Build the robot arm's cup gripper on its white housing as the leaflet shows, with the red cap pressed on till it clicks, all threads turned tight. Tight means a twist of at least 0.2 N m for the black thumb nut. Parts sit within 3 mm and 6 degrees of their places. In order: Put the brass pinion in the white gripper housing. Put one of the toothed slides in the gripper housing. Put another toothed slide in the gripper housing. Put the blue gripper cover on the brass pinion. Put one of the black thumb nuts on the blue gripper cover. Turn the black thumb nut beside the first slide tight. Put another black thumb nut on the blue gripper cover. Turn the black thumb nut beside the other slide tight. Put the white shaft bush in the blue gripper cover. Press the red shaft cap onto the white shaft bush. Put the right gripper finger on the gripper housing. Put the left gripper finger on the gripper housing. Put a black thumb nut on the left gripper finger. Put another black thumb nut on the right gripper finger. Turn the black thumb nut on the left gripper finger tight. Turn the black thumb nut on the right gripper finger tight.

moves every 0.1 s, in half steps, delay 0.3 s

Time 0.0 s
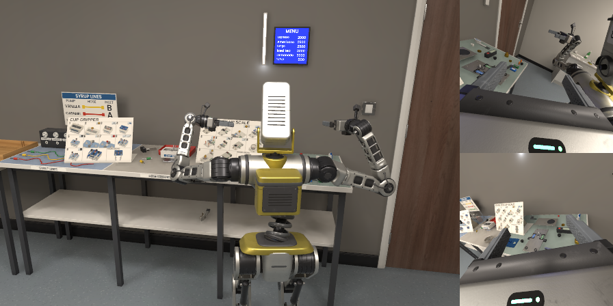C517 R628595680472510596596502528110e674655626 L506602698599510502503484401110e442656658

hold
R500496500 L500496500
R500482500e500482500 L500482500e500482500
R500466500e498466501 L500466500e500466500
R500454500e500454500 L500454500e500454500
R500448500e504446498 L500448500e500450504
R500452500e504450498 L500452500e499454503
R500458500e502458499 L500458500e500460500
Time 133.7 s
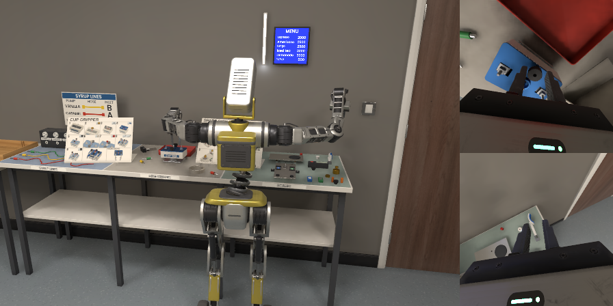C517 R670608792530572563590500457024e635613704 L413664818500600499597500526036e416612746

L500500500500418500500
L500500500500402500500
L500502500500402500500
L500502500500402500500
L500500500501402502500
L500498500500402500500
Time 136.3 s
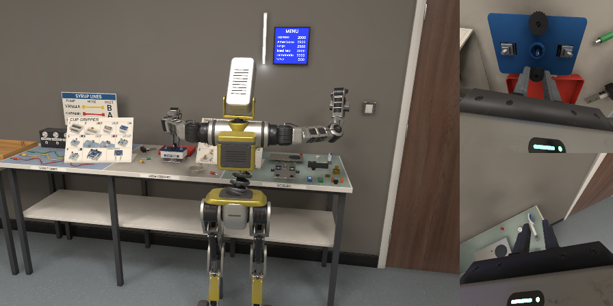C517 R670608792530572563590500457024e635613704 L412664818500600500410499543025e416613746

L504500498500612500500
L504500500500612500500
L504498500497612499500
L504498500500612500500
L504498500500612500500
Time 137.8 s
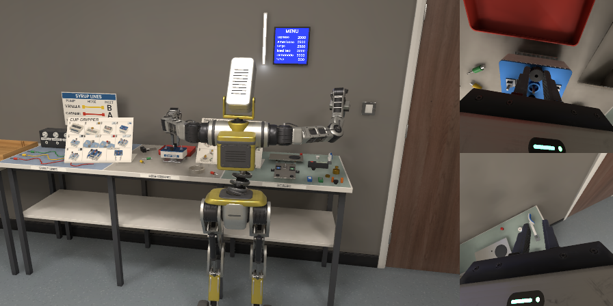C517 R670608792530572563590500457024e635613704 L412665818500600500594500466025e415612746

L504498500500612500500
L504498500500612500500
L504498500500612500500
L504498500500612500500
L504498500500612500500
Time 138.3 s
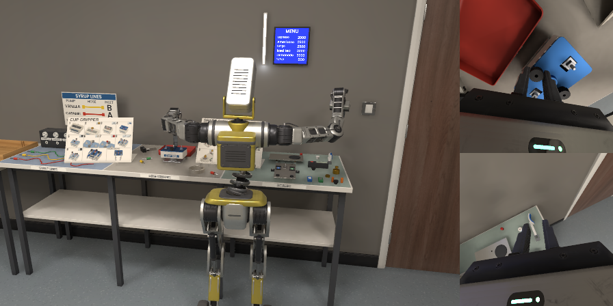C517 R670608792530572563590500457024e635613704 L412665818500600500520500402025e416612746

L504498500500612500500
L504498500500612500500
L504498500500604500511
L504498500500566500500
hold
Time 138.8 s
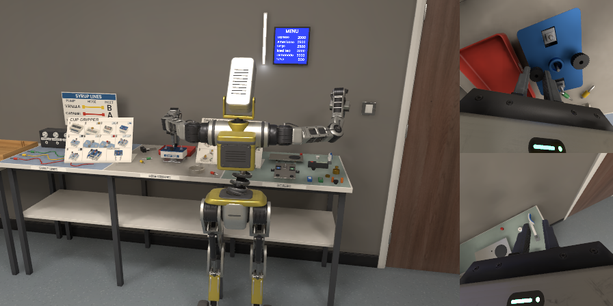C517 R670608792530572563590500457024e635613704 L412665818500600500427500432025e416611746

L500500500500504500500
L500500500500494500500
L500500500500454500500
L500500500500414500500
L500500500500394500500
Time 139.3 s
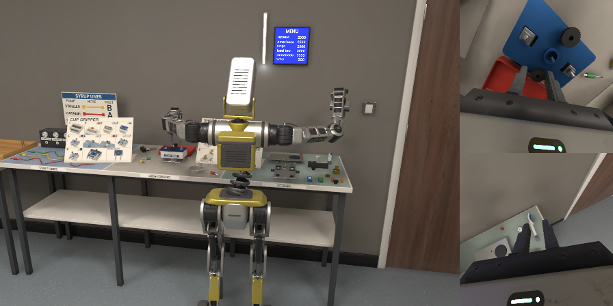C517 R670608792530572563590500457024e635613704 L413664818500600500403500475036e416611746

L500500500500390500500
L500500500500390500500
L500500500500390500500
L500500500500390500500
L500500500500392500500
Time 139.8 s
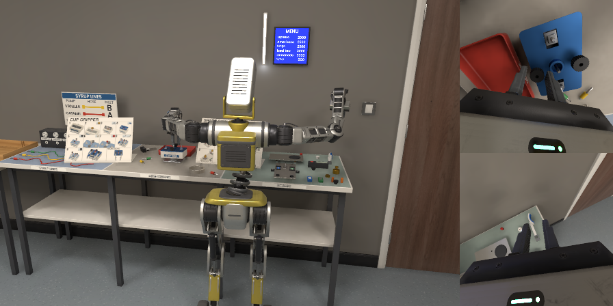C517 R670608792530572563590500457024e635613704 L413664818500600500445499417036e416611746

L500500500500392500500
L500500500500390500500
L500500500501390502500
L500500500501390502500
L500500500500390500500
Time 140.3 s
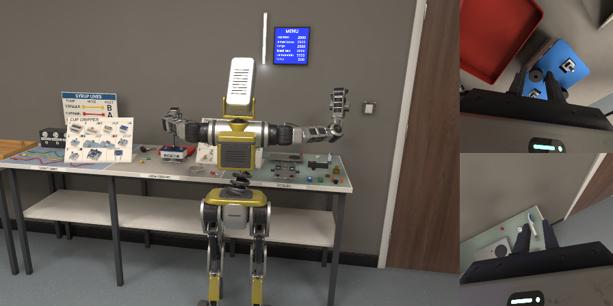C517 R670608792530572563590500457024e635613704 L413664818500600499542499409036e416612746

L500500500500390500500
L500500500500390500500
L500500500500390500500
L499500498500390500500
L500500500500392500500
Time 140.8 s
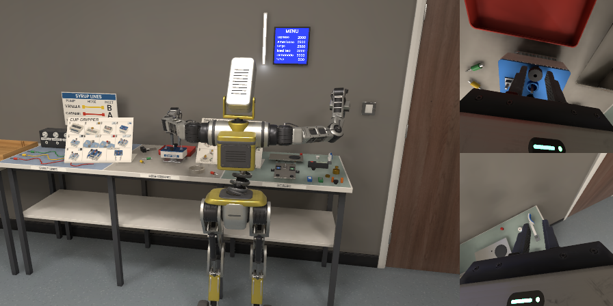C517 R670608792530572563590500457024e635613704 L413664818500600500599500489036e416612746

L500500500500392500500
L500500500500390500500
L500500500500390500500
L500500500500390500500
L500500500500390500500
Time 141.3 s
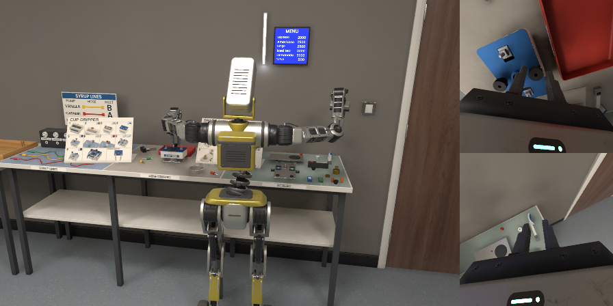C517 R670608792530572563590500457024e635613704 L413664818500600500562500579036e416613746

L500500500500390500500e498494501
L500500500500390500500
L500500500500390500500
L500500500500390500500
L500500500500398500500
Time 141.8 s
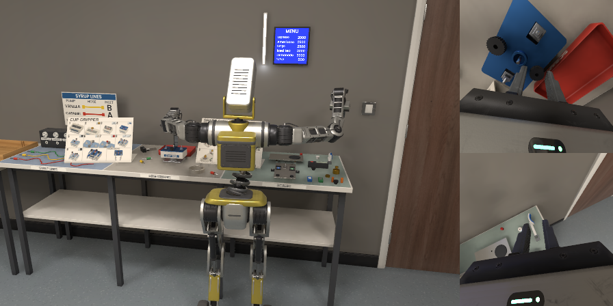C517 R670608792530572563590500457024e635613704 L413664818500600500465500594036e416612746

L500500500500436500500
hold
hold
L500500500500500500464
hold
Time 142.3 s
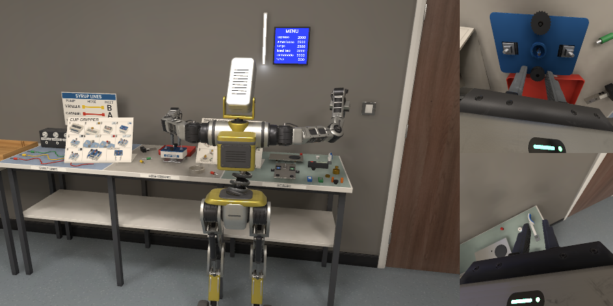C517 R670608792530572563590500457024e635613704 L413664818500600500405500532036e416612746

hold
L504500498
hold
hold
L504500498499546498500
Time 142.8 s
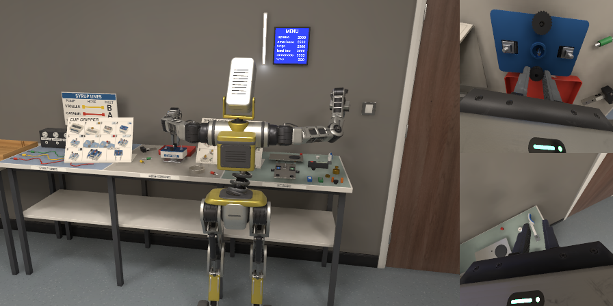C517 R670608792530572563590500457024e635613704 L412664818499600501405499530026e416612746

L504500498499592498500
L504500498499610498500
L504500498499612498500
L504500498499612498500
L504500498498612501500
L504500498498612501500
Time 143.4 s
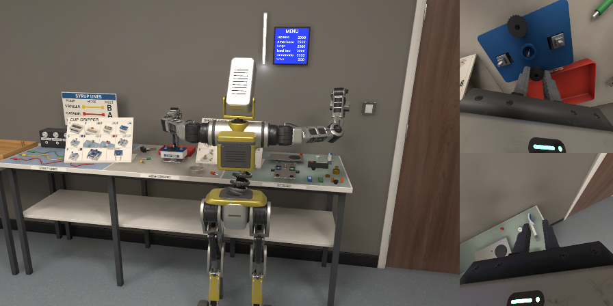C517 R670608792530572563590500457024e635613704 L412664818500600501433499574026e415612746

L502500499497612499500
L502500499497612499500
L503500501500612500500
L503500501500610500500
L503500501500610500500
